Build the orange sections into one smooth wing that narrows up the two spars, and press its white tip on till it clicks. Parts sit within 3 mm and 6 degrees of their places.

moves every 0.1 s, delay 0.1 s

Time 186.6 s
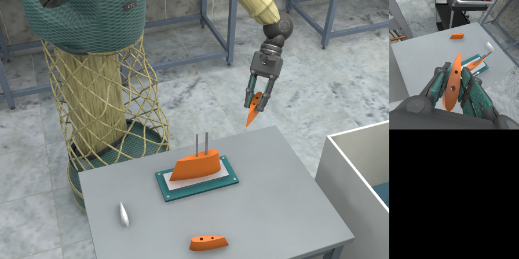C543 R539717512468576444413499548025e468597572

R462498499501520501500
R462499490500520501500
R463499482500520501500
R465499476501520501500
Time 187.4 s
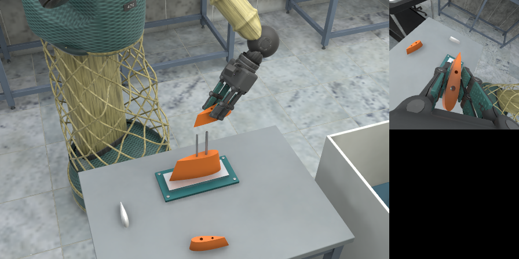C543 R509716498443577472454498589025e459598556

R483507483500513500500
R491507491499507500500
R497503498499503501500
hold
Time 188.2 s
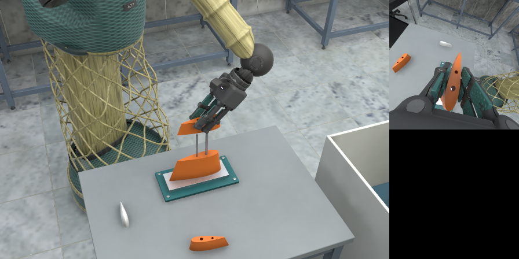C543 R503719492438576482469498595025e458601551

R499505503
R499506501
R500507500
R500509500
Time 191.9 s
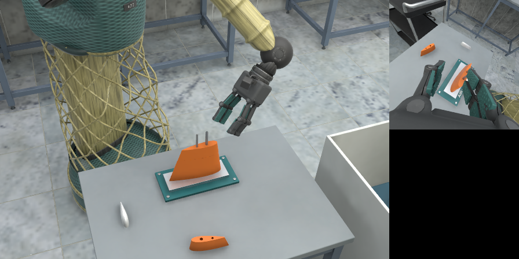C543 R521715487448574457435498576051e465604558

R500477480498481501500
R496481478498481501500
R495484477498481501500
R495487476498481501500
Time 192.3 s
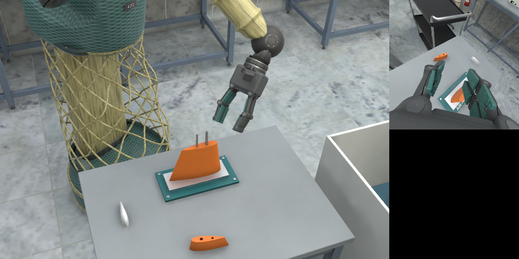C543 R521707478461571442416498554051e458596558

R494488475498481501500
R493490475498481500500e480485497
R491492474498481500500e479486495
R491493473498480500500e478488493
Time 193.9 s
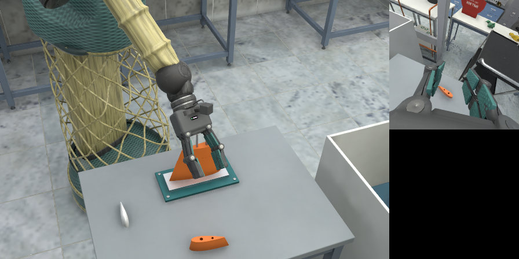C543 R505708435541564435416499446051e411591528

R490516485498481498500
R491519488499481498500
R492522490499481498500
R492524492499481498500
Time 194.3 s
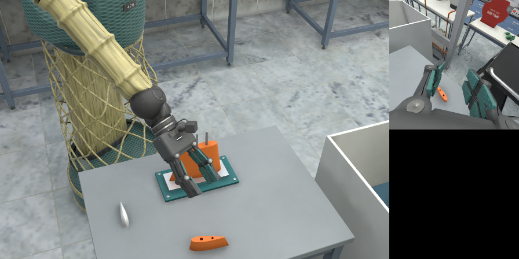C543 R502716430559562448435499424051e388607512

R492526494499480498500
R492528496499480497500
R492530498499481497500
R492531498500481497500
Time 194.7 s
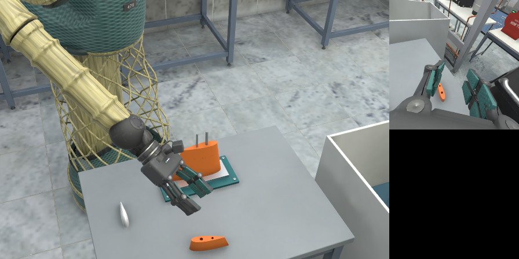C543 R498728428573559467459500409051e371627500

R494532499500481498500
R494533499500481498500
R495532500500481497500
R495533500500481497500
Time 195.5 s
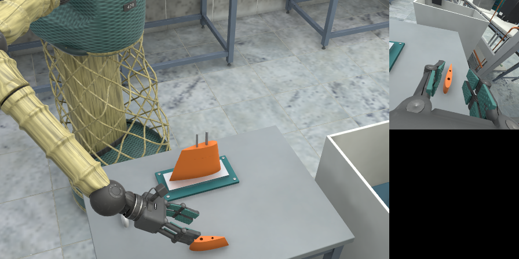C543 R496755428583555508509501400051e371660491

Re501508499
hold
R501498501
hold
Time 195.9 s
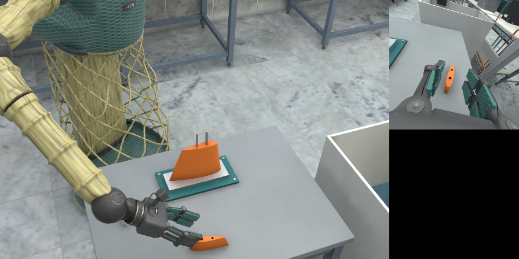C543 R496756428583554509511501401051e371662491

hold
hold
R501499501
R500499500
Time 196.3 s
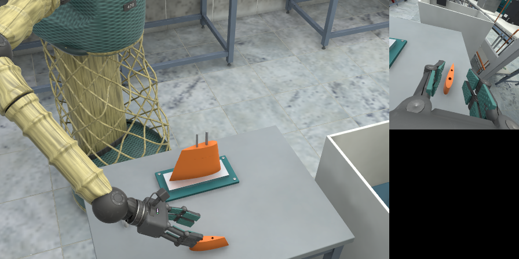C543 R496756428583554509511501401051e371662491

hold
hold
R500499501
R502502502
R507507503
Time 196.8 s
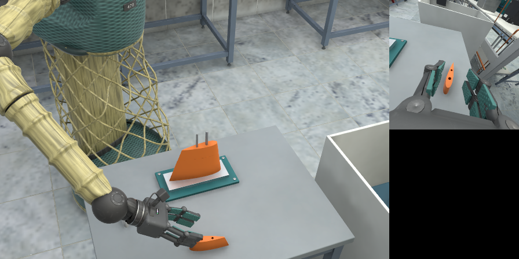C543 R496756428583554509511501401051e372662491

R512514504
R515521504499500500500
R515523504
R513521503
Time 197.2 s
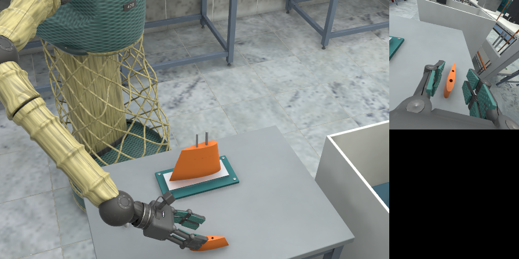C543 R501763430583555509511500401051e377668490

R509518502
R506515502
R504509501
hold
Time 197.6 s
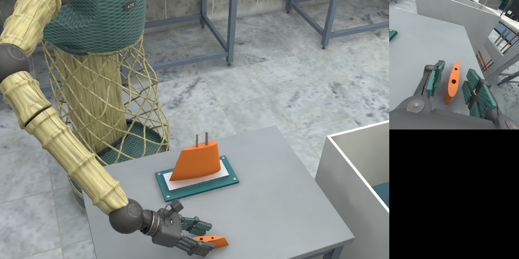C543 R505770430583555509511500401051e381672490

R501500501
R501499501500500500460
R500499501500500500460
R499499500500500501460
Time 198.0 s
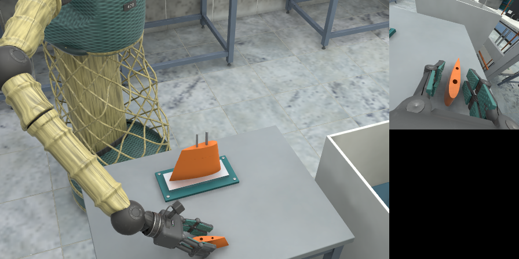C543 R505771430583554509511500401039e381673490

R499499500500500501472
hold
hold
hold
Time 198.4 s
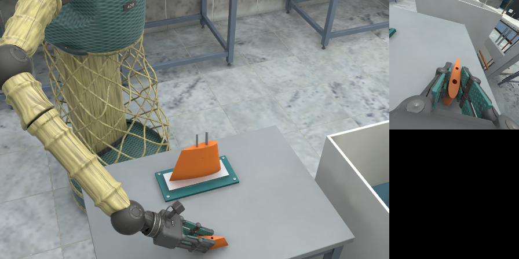C543 R505771430583555509511500401021e382672490

hold
R500488501
R501474502500501500500
R501459506500505500500
R501451511499511500500
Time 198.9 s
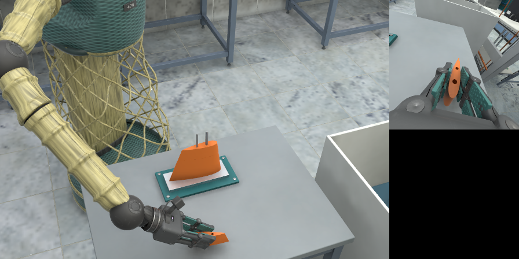C543 R505762431583555506507500400021e378665490

R501449516499516500500
R501451518500518500500
R502455518500518500500
R502458518500519500500
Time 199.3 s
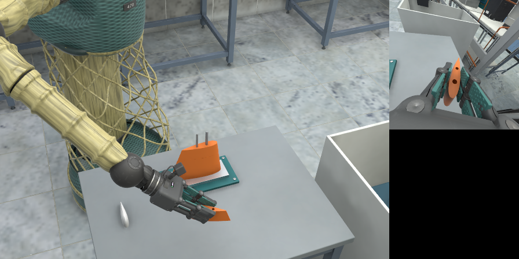C543 R505741438582555484482499402021e368646494

R502462518500519500500
R502467517500519500500
R502473516500519500500e504471510
R502478516500519500500e508475509
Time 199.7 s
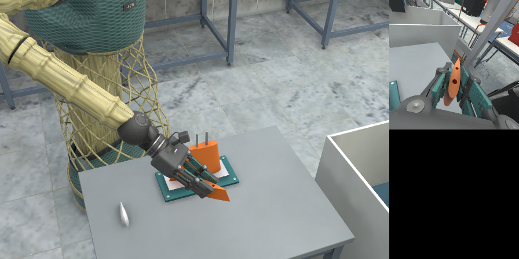C543 R506727445575554462454500411021e366632499

R501482516500519500500e510480507
R502485516500519500500e514483506
R502487515500519500500e519484505
R502490515500520501500e523485505
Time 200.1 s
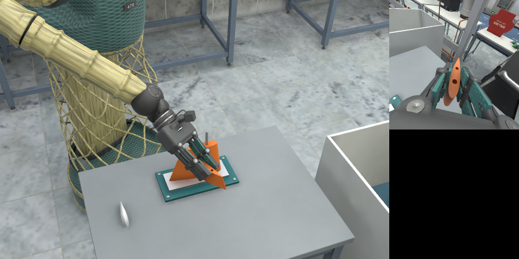C543 R505720451561554442431500427021e370624502

R502492515500520501500e527486505
R503493515500519500500e530486506
R503495515500519500500e533488506
R502497515500520501500
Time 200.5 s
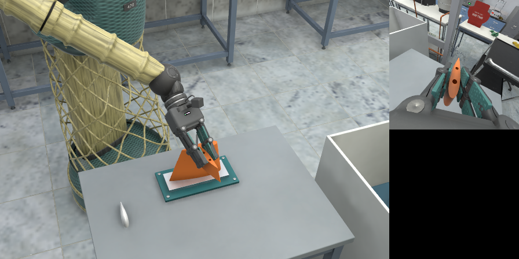C543 R505716457542555427413500450021e382618504

R502498515500520501500
R503498515500519500500
R503500515500519500500
R503500515500520500500
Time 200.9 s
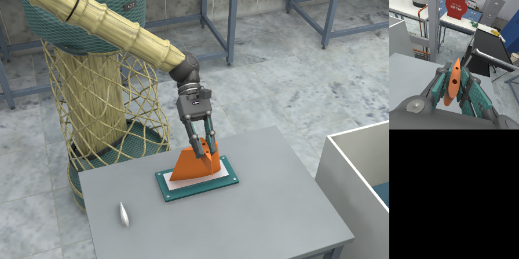C543 R505715463519555418403499476021e396615507

R503501515500520500500
R503502515500519501500
R502501515500519501500
R502501515500520500500
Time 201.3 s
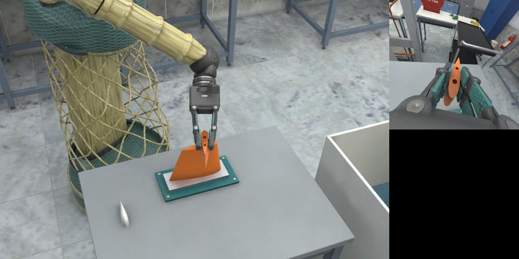C543 R505715469495554416400498505021e410614511

R503501515500520500500
R503502515501519500500
R502502515501519500500
R502501515500519500500
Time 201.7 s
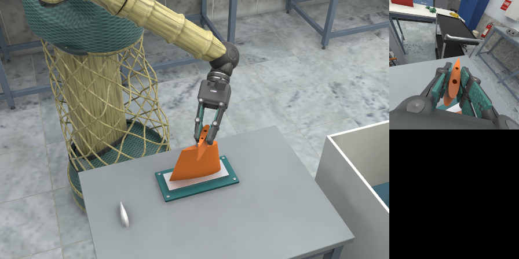C543 R505715475471555421406498534021e423617514

R502501515500520500500
R502500515500520500500
R501500515500519501500e525505509
R500501515500519501500e529496518
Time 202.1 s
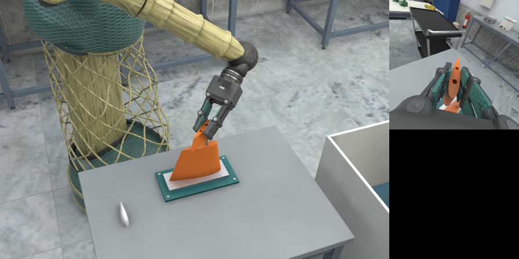C543 R505716482449554433419498559021e433620517

R501500516500519500500e532489525
R502499517500519500500e532488528
R501498516501519500500e531489528
R501500515501519500500e530492527
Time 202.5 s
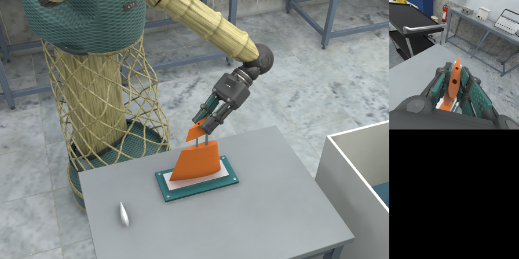C543 R505716488432554450440497580021e447615529

R501502513500519500500e529496525
R501503512500518500500e527499524
R501505509500515500500e523501520
R500506505500511500500e518503515
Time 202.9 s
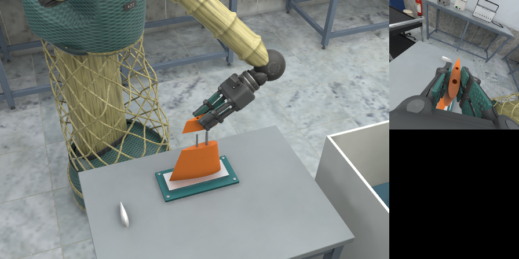C543 R505717493421554470463497593021e458615539

R500505501e510503508
R500502500e503501503
hold
hold
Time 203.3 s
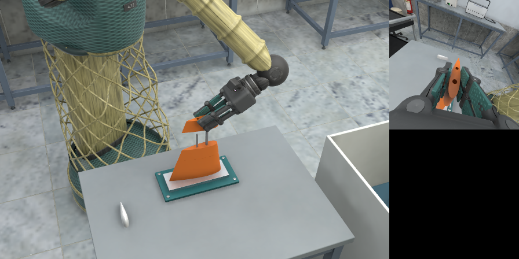C543 R505718493420554473467497594021e461615541

hold
hold
R500501500
R499501500
hold
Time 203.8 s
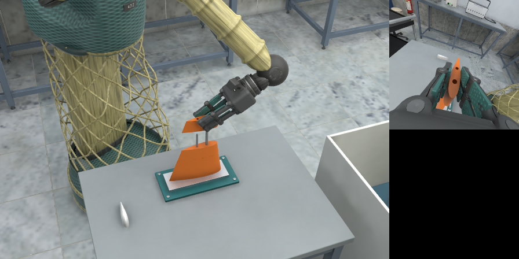C543 R505719493420554473467497594021e461615541

hold
hold
R500502500e503500503
R500505499500501499500e506500506
R500506499e508500508
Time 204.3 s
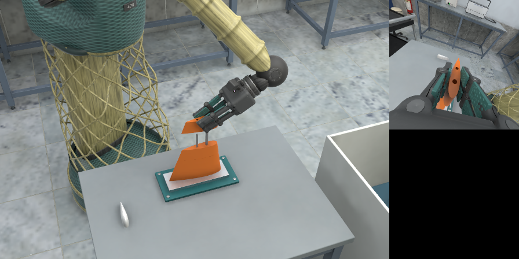C543 R505720493420554474467497594021e462615542

R500506500e508501507
R500508500
R500509500
R500506500
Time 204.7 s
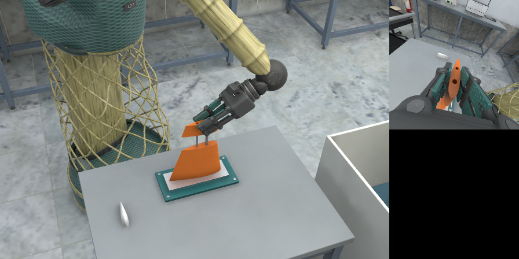C543 R505723493420555474467497595021e464617544

R500502500
hold
hold
hold
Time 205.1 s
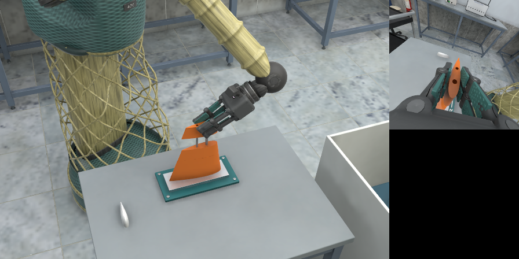C543 R505724493420555474467497595021e464617544

R500507500
R500514501
R500519501
R500521501
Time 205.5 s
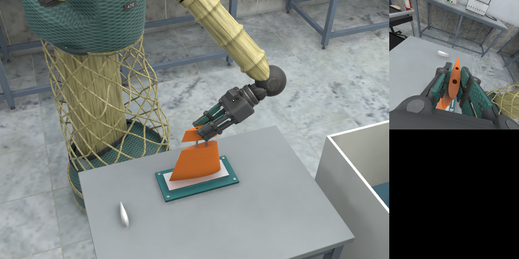C543 R505729493420555474467497595021e466620543

R499519500
R500513501
R500506501
hold
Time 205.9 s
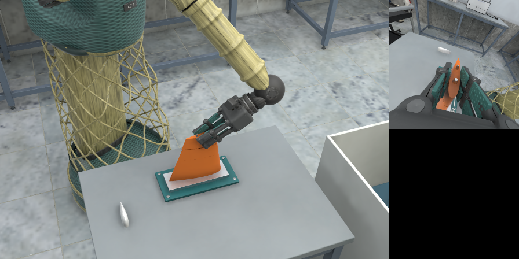C543 R504735493420555474467498594021e468624542

R500500501500500500500
hold
R500500501500500500526
hold
hold
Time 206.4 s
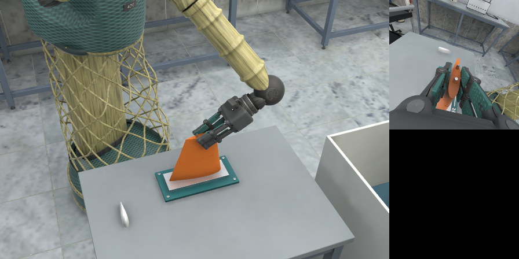C543 R504735493420555474467498594037e468624542

R500499500
hold
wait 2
R504489501
R507476502
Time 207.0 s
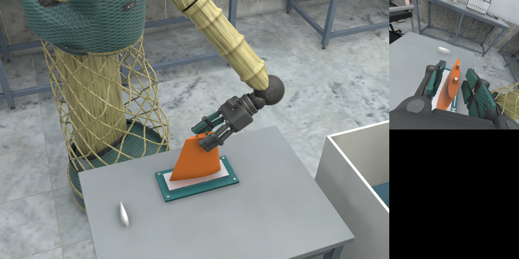C543 R505735493420555474467497594047e467623542

R508462503500498500500
R504456502500495500500
R489466494500489500500
R472481487500483500500
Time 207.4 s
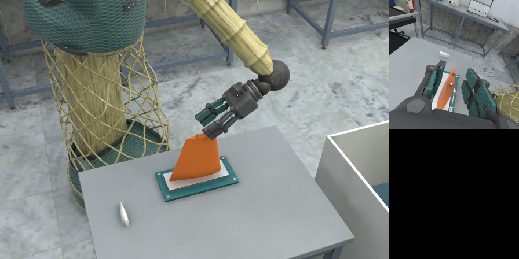C543 R507719493422555469462498592047e463612546

R463492482500481500500
R463496482500481499500
R464498483500481499500
R463498483500481499500
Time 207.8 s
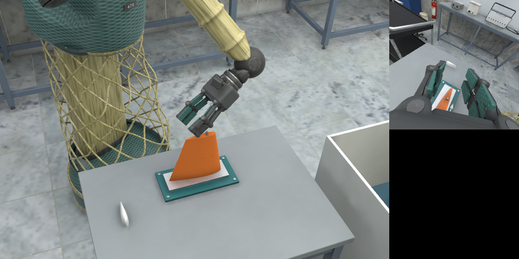C543 R492716486434555449438498578047e449598546

R462499482500481500500
R462500482500481500500
R464503483500481500500
R466507485500480499500
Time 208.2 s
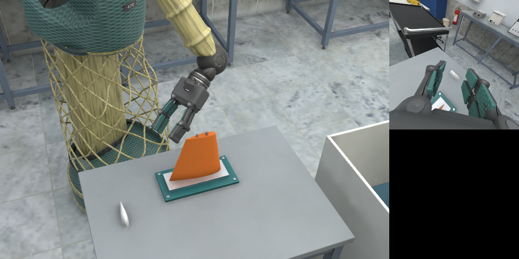C543 R475716478452556432418498557047e434588545

R468511486500480499500
R470514486500481500500
R472519487500481500500
R474523487500481500500
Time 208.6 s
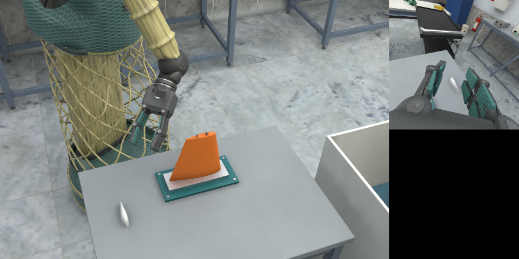C543 R462722471474556422405499531047e422585541

R475526488500481500500
R477530489501481500500
R478533489501480499500
R479534489500480499500
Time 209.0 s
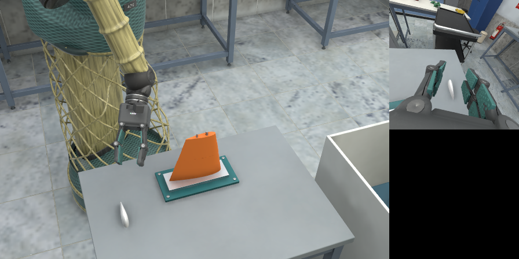C543 R452734467497558418400499503047e409591528

R480536490500481500500
R484537489500482500500
R491533490500485500500e457535468
R496526491500489500500e459532474
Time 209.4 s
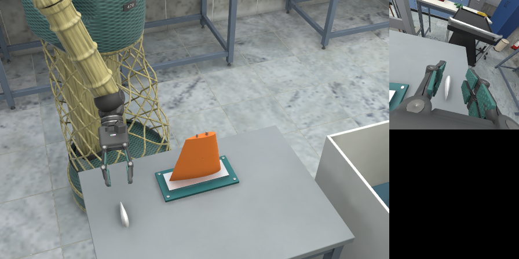C543 R444750462520558421403499475047e391605513

R499514495e474521485
Re489508494
hold
hold
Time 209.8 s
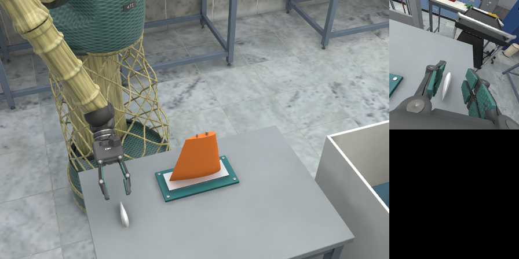C543 R444755460525558423405500469047e384610509

hold
R500500499
R501500499
R501499499
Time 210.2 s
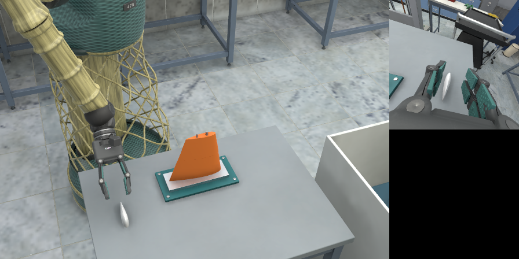C543 R444755460525558423405500469047e384610509

R502499500
R501499500
hold
R499500500
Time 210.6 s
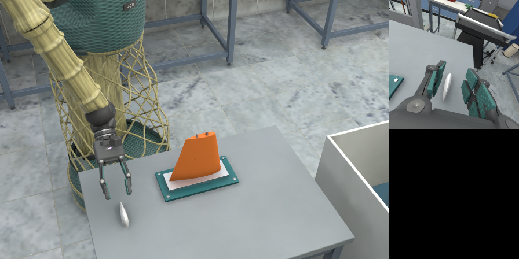C543 R444755460525558423405500469047e384610509

R501505498e495508495
R503514495500499500500e488521488
R505524491e488531483
R506530488e499533483
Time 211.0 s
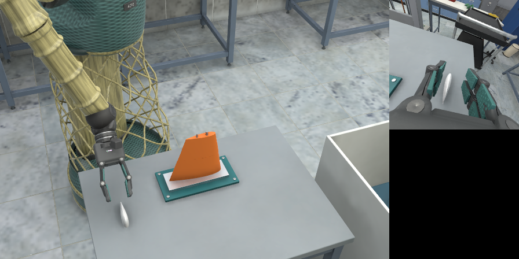C543 R445759459526558423405499468047e381618505

R506528489e500532485
R504523493e490530487
R501514496e486523491
hold
